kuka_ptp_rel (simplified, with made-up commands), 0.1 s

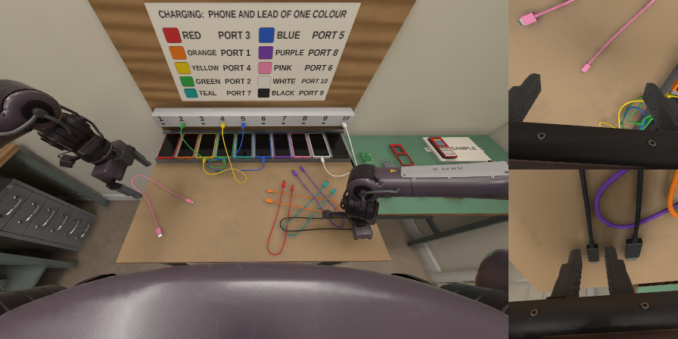R joints 101 59 -140 124 -74 -26 -112, 300 -363 20, -3 -39 -92, 100 -4 -1, 24. L joints 99 83 -96 109 -84 14 34, 413 359 177, 3 -25 -97, 99 12 0, 110. Torso joints 738. Base. Head 0 55. Camera 127 1 638, 57 0 -82, 0 -100 0

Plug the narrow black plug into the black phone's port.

R: PTP_REL {A1 -0.22, A2 -0.04, A3 0.13, A4 -0.20, A5 0.08, A6 -0.03, A7 -0.12}
L: PTP_REL {A1 0.15, A2 -0.05, A3 0.11, A4 -0.03, A5 -0.24, A6 0.11, A7 0.04}
SET_torso({t1 -1.5})
